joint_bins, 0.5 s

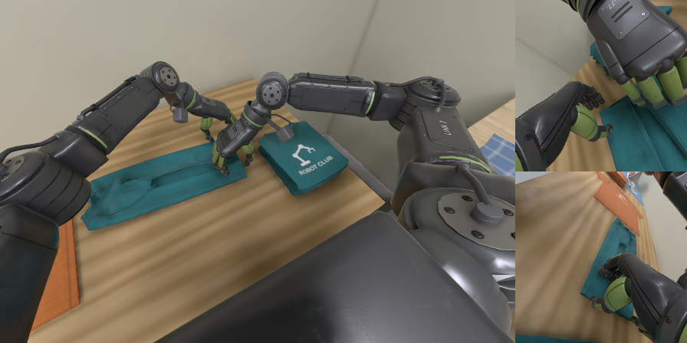R joints 72 56 -78 113 99 -60 -35, 406 -140 47, 1 -1 -100, 9 100 -1, 46, tips 15 16 124, 21 77 126, 4 77 126, -13 78 122, -28 79 110. L joints 81 -5 -81 45 105 -66 -52, 530 -145 49, -1 0 -100, 9 100 0, 46, tips 15 -17 125, 21 -77 125, 4 -77 125, -12 -78 121, -28 -79 109. Torso joints 338. Base. Head -28 55. Camera 87 -36 496, 51 -27 -82, -47 -88 0

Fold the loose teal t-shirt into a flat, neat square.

128 128 128 128 128 128 128 122 128 128 128 128 128 128 128 128 128 128 128 128 128 128 128 129 126 124 125 132 130 126 122 128 128 128 128 128 128 128 128 128 128 128 128 128 128 128 128 128 128 128 128 128
